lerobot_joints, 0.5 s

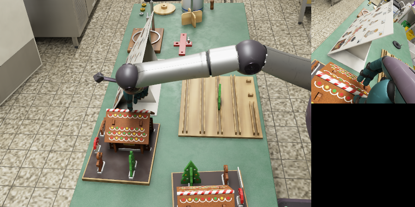R joints -9 67 -7 32 -31 84 105, 754 -38 195, 9 -1 -100, -6 -100 0, 25, tips 15 27 124, 24 67 125, 6 67 125, -10 40 66, -22 39 59. Torso joints 751. Base. Camera 521 968 1058, 11 -76 -64, -99 -10 -6
{"j1.pos": -8.6, "j2.pos": 67.1, "j3.pos": -7.5, "j4.pos": 31.6, "j5.pos": -30.7, "j6.pos": 83.9, "j7.pos": 105.1, "grip.pos": 26, "thumb_x.pos": 14.9, "thumb_y.pos": 26.7, "thumb_z.pos": 124.2, "index_x.pos": 24.0, "index_y.pos": 66.9, "index_z.pos": 125.5, "middle_x.pos": 6.4, "middle_y.pos": 67.2, "middle_z.pos": 124.8, "ring_x.pos": -9.7, "ring_y.pos": 40.4, "ring_z.pos": 65.7, "little_x.pos": -21.7, "little_y.pos": 39.3, "little_z.pos": 58.6, "t1.pos": 751.1, "forward.pos": 0.0, "left.pos": 0.0, "turn_left.pos": 0.0}

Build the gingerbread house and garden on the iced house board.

{"j1.pos": -8.6, "j2.pos": 65.5, "j3.pos": -7.7, "j4.pos": 30.4, "j5.pos": -30.5, "j6.pos": 86.3, "j7.pos": 103.4, "grip.pos": 26, "thumb_x.pos": 14.9, "thumb_y.pos": 25.9, "thumb_z.pos": 124.2, "index_x.pos": 24.0, "index_y.pos": 67.3, "index_z.pos": 125.5, "middle_x.pos": 6.3, "middle_y.pos": 67.5, "middle_z.pos": 124.8, "ring_x.pos": -9.8, "ring_y.pos": 40.4, "ring_z.pos": 65.3, "little_x.pos": -21.6, "little_y.pos": 39.3, "little_z.pos": 59.4, "t1.pos": 751.1, "forward.pos": 0.0, "left.pos": 0.0, "turn_left.pos": 0.0}
